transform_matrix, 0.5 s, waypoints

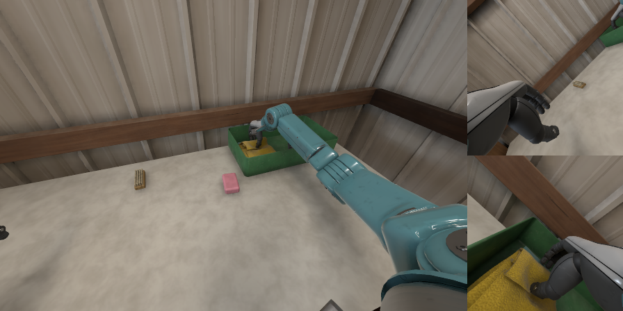R 688 -481 62, 12 -2 -99, 96 -23 12, 42, tips 15 17 124, 21 75 125, 4 75 125. L 522 243 176, 38 -14 -91, -86 31 -41, 37, tips 15 -21 124, 21 -73 125, 4 -73 125. Base. Head -32 38. Camera 169 -46 507, 67 -42 -62, -53 -85 0
right matrix: 0.233 0.965 0.122 0.688 0.972 -0.232 -0.025 -0.481 0.004 0.124 -0.992 0.062; gripper: 0.042; thumb: 0.015 0.017 0.124; index: 0.021 0.075 0.125; middle: 0.004 0.075 0.125
left matrix: -0.341 -0.858 0.385 0.522 -0.940 0.309 -0.143 0.243 0.004 -0.410 -0.912 0.176; gripper: 0.037; thumb: 0.015 -0.021 0.124; index: 0.021 -0.073 0.125; middle: 0.004 -0.073 0.125
base: 0.000 0.000 0.000
head: -0.558 0.664

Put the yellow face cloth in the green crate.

right matrix: 0.234 0.965 0.118 0.688 0.972 -0.232 -0.026 -0.480 0.002 0.120 -0.993 0.071; gripper: 0.046; thumb: 0.015 0.015 0.124; index: 0.021 0.076 0.125; middle: 0.004 0.076 0.125
left matrix: -0.349 -0.855 0.384 0.522 -0.937 0.317 -0.147 0.243 0.004 -0.412 -0.911 0.176; gripper: 0.038; thumb: 0.015 -0.020 0.124
head: -0.556 0.664
